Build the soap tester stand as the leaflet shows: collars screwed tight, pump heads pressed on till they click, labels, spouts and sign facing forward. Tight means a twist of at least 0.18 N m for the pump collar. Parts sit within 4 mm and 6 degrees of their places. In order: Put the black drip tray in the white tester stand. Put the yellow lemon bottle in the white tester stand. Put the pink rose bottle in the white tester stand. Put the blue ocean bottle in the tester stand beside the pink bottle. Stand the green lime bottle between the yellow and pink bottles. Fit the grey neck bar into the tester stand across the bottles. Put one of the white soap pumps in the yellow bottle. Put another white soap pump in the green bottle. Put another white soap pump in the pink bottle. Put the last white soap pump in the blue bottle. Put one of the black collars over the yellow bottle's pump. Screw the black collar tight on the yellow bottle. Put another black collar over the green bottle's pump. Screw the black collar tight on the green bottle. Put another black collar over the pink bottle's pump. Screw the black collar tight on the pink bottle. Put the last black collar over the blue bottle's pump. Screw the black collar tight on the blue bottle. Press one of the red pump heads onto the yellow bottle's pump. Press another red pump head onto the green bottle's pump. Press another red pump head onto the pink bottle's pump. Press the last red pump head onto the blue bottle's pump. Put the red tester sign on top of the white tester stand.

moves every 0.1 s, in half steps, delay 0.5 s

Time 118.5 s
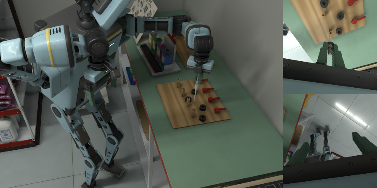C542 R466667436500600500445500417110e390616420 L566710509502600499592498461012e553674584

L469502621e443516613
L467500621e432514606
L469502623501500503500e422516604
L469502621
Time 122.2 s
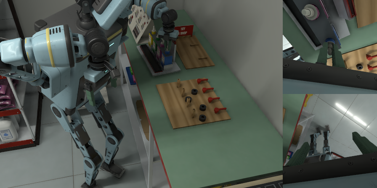C542 R466667436500600499445500417110e390616420 L540734614502600500592498461012e481669665

hold
L500490500
L501474498
L504460491500508500500
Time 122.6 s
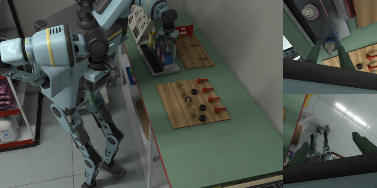C542 R466667436500600499445500417110e390616420 L540734614502600500592498461049e481669665

L508450475500520500500
L516456450500540500500e555512488
L527478425501562503500e588518480
L533496403501580503500e614516465
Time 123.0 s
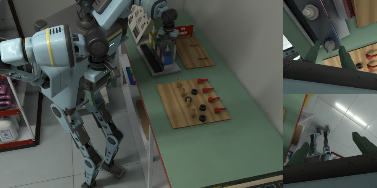C542 R466667436500600499445500417110e390616420 L540733614502600500592498461048e481669665

L538500392500590500500e619516454
L538502388500594500500
L538506386500594500500
L538524386500594500500
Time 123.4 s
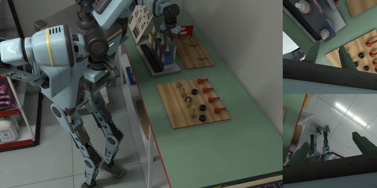C542 R466667436500600499445500417110e390616420 L543723606502600500581498441048e487670664

L538554386500594500500
L538580386500594500500e586534406
L538596388500594500500e574540399
L535602393500590500500e561544400
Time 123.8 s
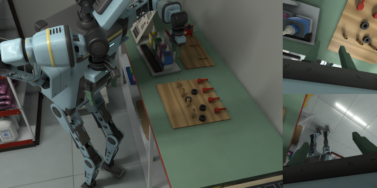C542 R466667436500600499445500417110e391616420 L551723582501600500525499403048e513673654

L532606403498582499500e546546404
L526590426498566499500e531538424
L518564451499544497500
L510536476499522497500
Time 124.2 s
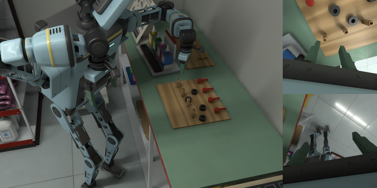C542 R466667436500600499445500417110e390616420 L559736557500600500455500411048e535680634

L505514493498508499500
hold
hold
hold
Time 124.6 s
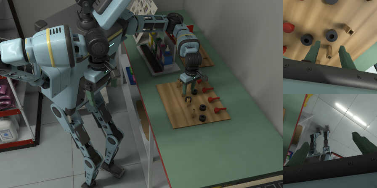C542 R466668436500600499445500417110e390616420 L565757537499600500414499449048e546690613

L500508500
L500518500499498497500
L500532500
L499538502
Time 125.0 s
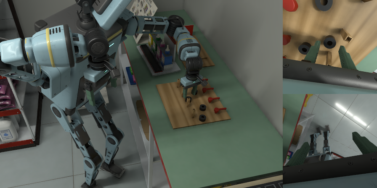C542 R466667436500600499445500417110e390616420 L566760535500600499411499455048e547692610

L500534500
L502522501
L500510500
hold
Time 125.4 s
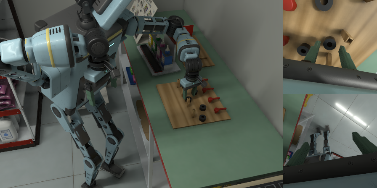C542 R466667436500600499445500417110e390616420 L566763535501600498411500454048e547693610

hold
hold
L500500500500500500460
L500500500500500500460
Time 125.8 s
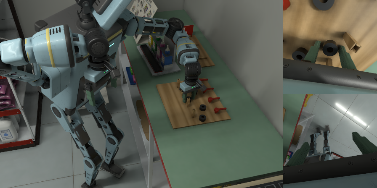C542 R466667436500600499445500417110e390616420 L566769535501600498411500454048e546695609

L500500500500500500460
L500500500500500500465
hold
hold
L500490500
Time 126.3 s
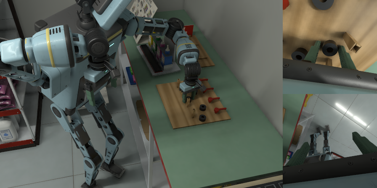C542 R466667436500600499445500417110e390616420 L566769535501600498411500454040e546696609

L500470500
L498440504500496500500
L497410514500488500500
L489392537499468502500e490452546
L478386569499442502500e475446572
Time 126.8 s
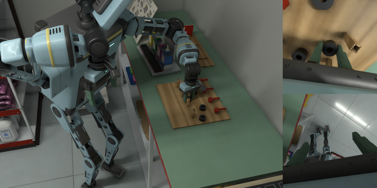C542 R466667436500600499445500417110e390616420 L566769535501600498411500454034e546696609

L469386595501420503500
L461390616501404503500
L458408623501396503500
L457438625501394503500
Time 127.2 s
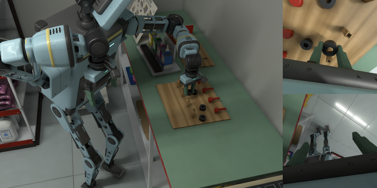C542 R466667436500600499445500417110e390616420 L565753538502600498415500447034e546691612

L459466626501394503500
L459488626499394502500
L458498628499394502500e370480578
L458500628501394503500e364486567
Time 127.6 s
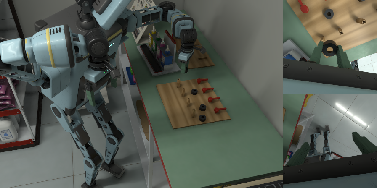C542 R466667436500600500445500417110e390616420 L558729560502600498463499407034e537680632

L460500624499394502500
L460500624499396502500
L459500626501396503500e371484520
L459500626502396501500e380492509
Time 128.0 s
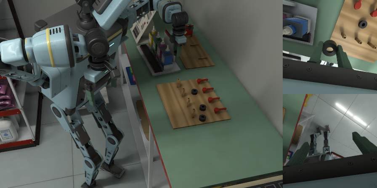C542 R466667436500600500445500417110e390616420 L549723587502600499541498409034e514673653

L458500623502396501500e390492500
L460498624502396501500e404488493
L459500626501394503500e418490488
L459500626501394503500e430492486
